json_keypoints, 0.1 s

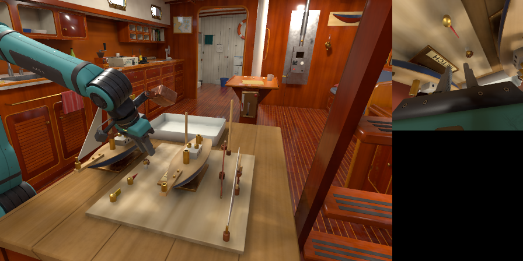R 631 12 919, 21 40 -89, -89 46 0, 28. Base. Camera 895 -596 1224, -17 92 -35, 98 18 2
{"arm": {"points": [605.4, -35.9, 1025.7, 652.3, 1.1, 918.9, 609.8, 23.3, 918.7]}, "base": [0.0, 0.0, 0.000]}

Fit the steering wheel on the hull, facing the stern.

{"arm": {"points": [597.4, -46.1, 1009.3, 635.8, 3.1, 904.0, 589.5, 15.7, 904.0]}, "base": [-0.1, -0.1, 0.000]}
